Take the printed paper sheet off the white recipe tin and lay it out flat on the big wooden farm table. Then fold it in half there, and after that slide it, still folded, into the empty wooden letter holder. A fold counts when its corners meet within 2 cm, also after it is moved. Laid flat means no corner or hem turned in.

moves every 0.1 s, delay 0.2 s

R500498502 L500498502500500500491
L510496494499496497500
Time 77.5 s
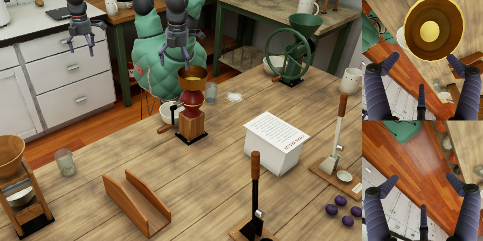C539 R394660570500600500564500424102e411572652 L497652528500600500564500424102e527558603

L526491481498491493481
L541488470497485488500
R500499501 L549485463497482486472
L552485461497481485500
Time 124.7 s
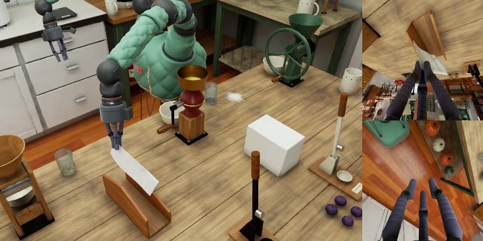C539 R353684602525592471560462430032e389584677 L448682443503594467572521566007e485604539

L500497503
hold
hold
L500498503
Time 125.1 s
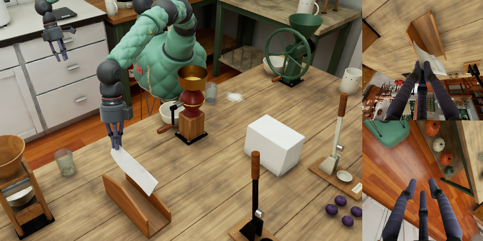C539 R353684602525592471560462430032e389584677 L448682443503594467572521567007e485604539

hold
hold
hold
L501508499492501499500
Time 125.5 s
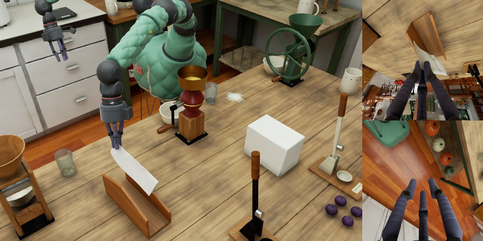C539 R353684602525592471560462430032e389584677 L448682443503594467572521566007e485604540

L501518497485503498500
L501527496478505497500e505494506
L500531496477507497500e504498503
L499538499483506498500e501508499
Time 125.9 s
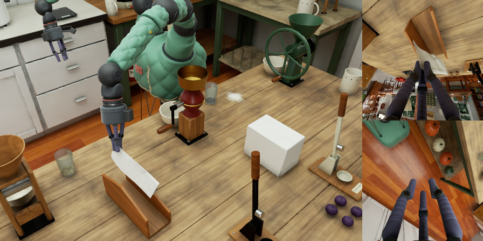C539 R353684602525592471560462430032e389584677 L449685442504591459573525563007e486603540

L498545500490504499500
L499550501
L500552501
L500544502
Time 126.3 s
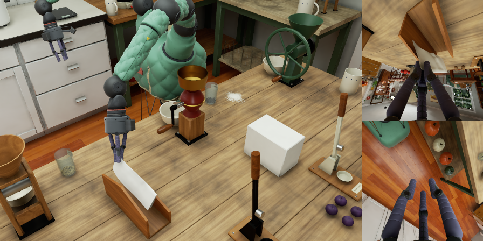C539 R353684602525592471560462430032e389585677 L448698441504582443577533554007e487604541

L499534503
L498525504
L499521504
L499520504
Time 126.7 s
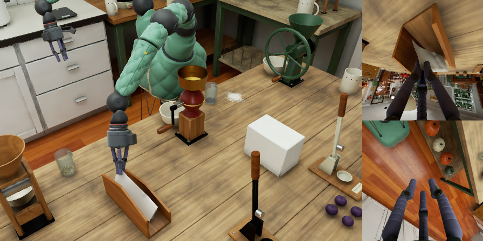C539 R353684602525592471560462430032e389585677 L448712441504582443577534554007e485613538

L499519503
L499513503
hold
hold
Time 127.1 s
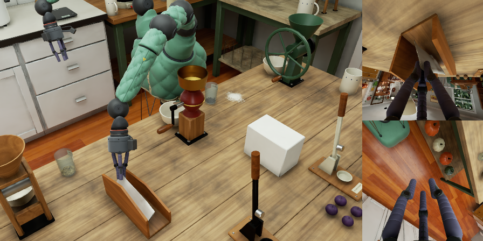C539 R353684602525592471560462430032e389585677 L448719442504582443577534554007e484618537

hold
hold
L500498502500500500517
L500497502
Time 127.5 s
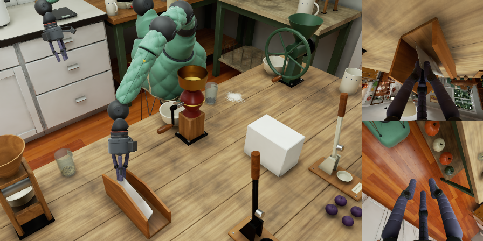C539 R353684602525592471560462430032e389585677 L447721442504582443577534554007e484619537

hold
L500495503
L500489508
L500480513
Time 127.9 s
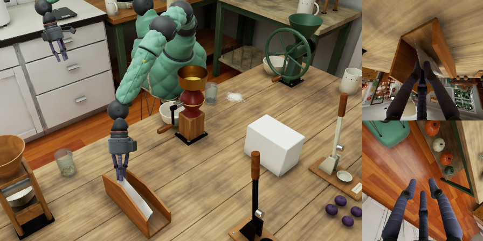C539 R353684602525592471560462430032e389585677 L447721442504582443577534554011e484619537

L500471517
L500465518
L499454518
L499444516
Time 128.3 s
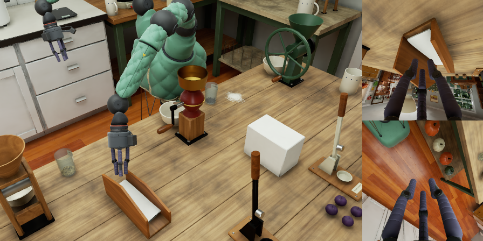C539 R353684602525592471560462430032e389585677 L447715446504582443577534554024e485614539

L499436516
L500436514
L500452511
L500472506
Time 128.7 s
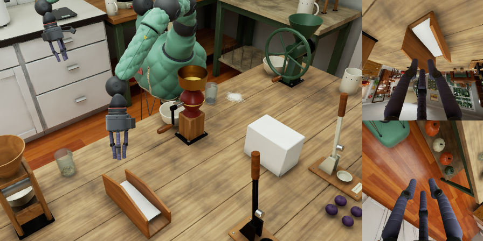C539 R353684602525592471560462430032e389585677 L447698451504582442577534553024e487602544

hold
L500496501
hold
hold
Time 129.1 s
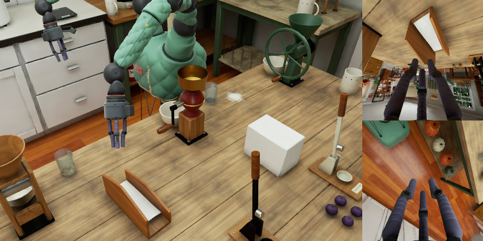C539 R353684602525592471560462430032e389585677 L447689452504582443577534554024e489595548

hold
hold
hold
hold
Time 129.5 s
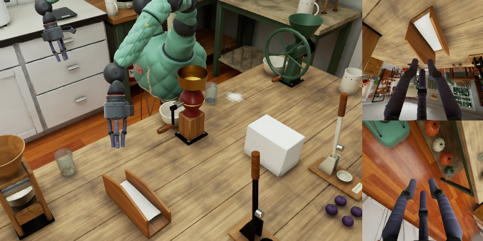C539 R353684602525592471560462430032e389585677 L447689452504582443577534554024e489595548

hold
hold
hold
hold
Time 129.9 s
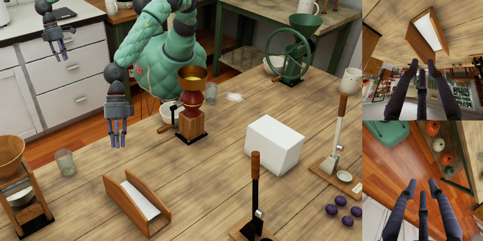C539 R353684602525592471560462430032e389585677 L447689452504582443577534554024e489595548

hold
hold
hold
hold
